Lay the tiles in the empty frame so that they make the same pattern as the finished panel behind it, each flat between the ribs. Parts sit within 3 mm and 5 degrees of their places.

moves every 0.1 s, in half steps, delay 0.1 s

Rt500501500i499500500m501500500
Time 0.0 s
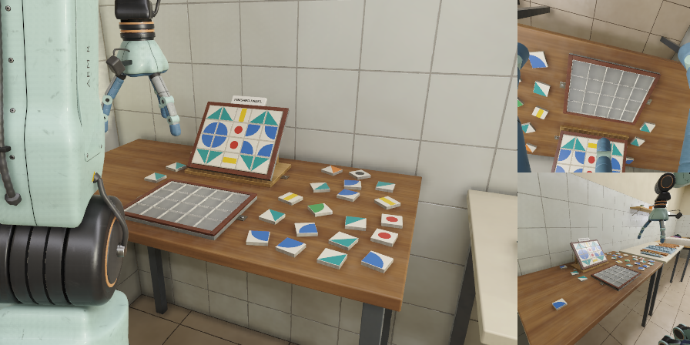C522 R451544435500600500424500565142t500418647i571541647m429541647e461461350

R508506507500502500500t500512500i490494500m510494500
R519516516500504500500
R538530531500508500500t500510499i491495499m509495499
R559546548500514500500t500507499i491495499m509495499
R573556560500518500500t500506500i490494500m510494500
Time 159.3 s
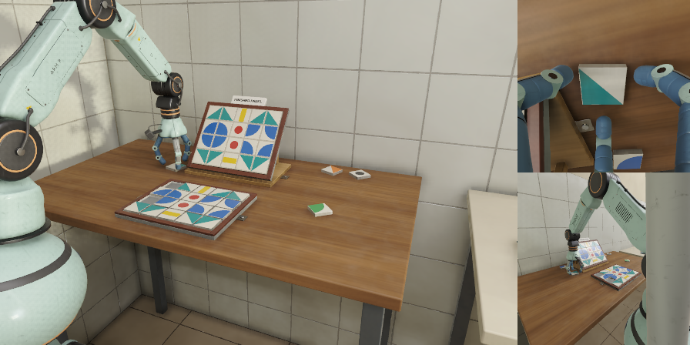C522 R434609556500600502460498592066t500459647i535521646m465520646e406491494

R500512500
R500510500
Ri501500500
hold
hold
Rt500511500i491494500m510494500
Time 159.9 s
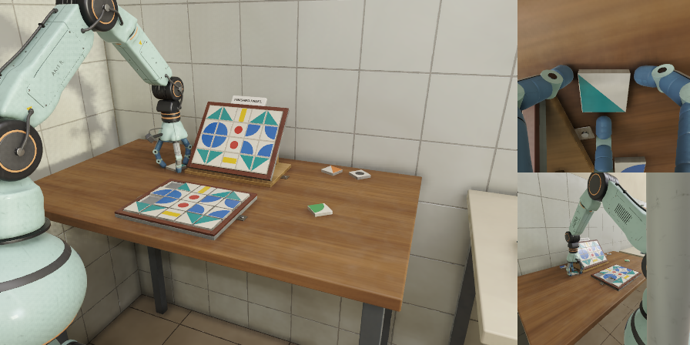C522 R434611556500600501460499592066t500459646i535521646m465520646e407492495

hold
Rt500512500i490494500m510494500
R498510504503500500500t500505500i500500501m501500500
R498510504t500504499i496498499m504498499
Rt500506498i494497498m506497497
Rt500508498i493497498m508496497
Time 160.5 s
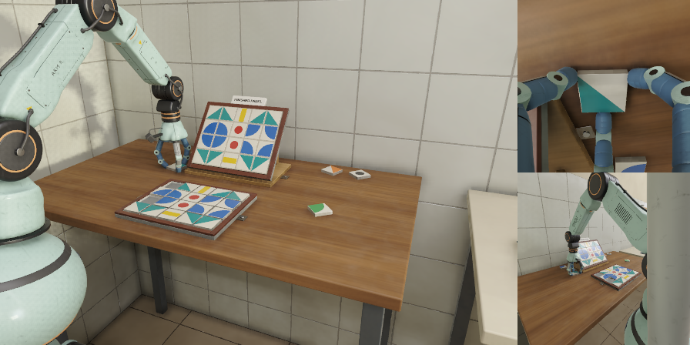C522 R434611556501600501460499592053t500463647i530517647m472516647e407492495

Rm506496498
Rm505497499
hold
hold
R498490501
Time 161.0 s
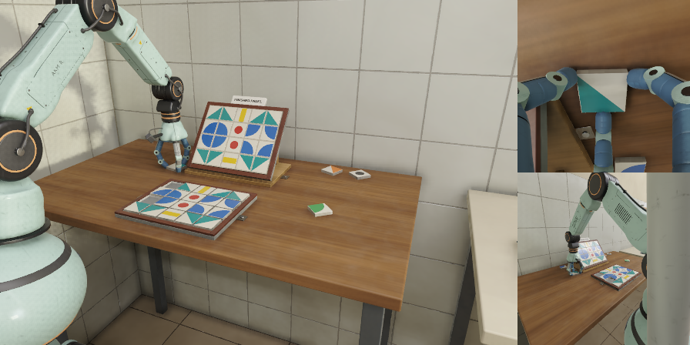C522 R434611556500600501460499592052t500463647i529516646m473515646e407492495

R498472497503506500500
R490452467503528500500t500506499i494495498m506496498
R482448433501554502500
R482466409498572501500
R485488396498584501500
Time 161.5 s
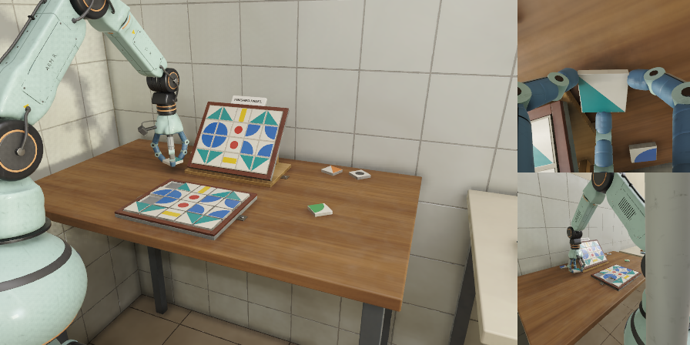C522 R432603549500600502481498598051t500465647i529517646m473516647e404484487

R502500393497588502500
R521500392498588504500
R538500401498584501500
R545500414498578501500
R536502441498556501500
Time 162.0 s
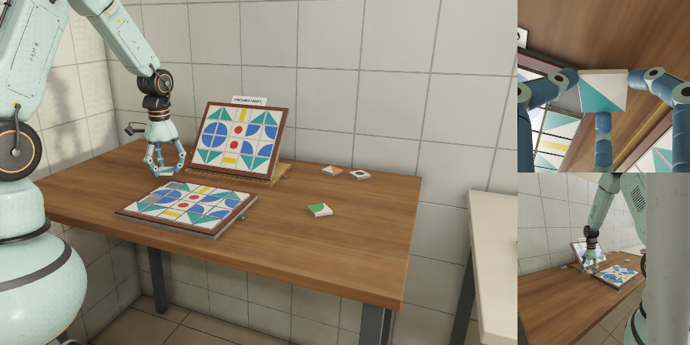C522 R435602521500600501558499581051t500464647i529517646m473516647e402473472

R522502463497534500500
R512500483497516500500
R505500494
R502500499500502500500
hold
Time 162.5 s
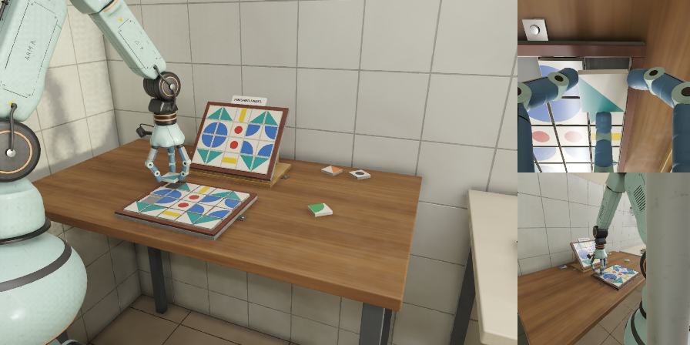C522 R441602511500600500580500560051t500464647i529517646m473516647e403472469

R500500500
hold
R500502500
R501506504499502498500
R502512509
R500518507500502500500
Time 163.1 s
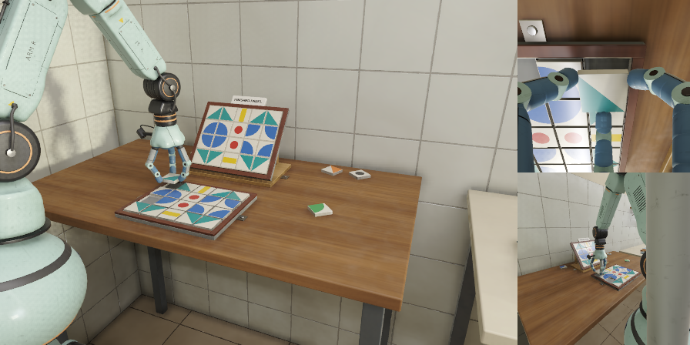C522 R441603512501600500581500559051t500464647i529517646m473516647e404473469

R500520503
R500514500
R500508500
hold
hold
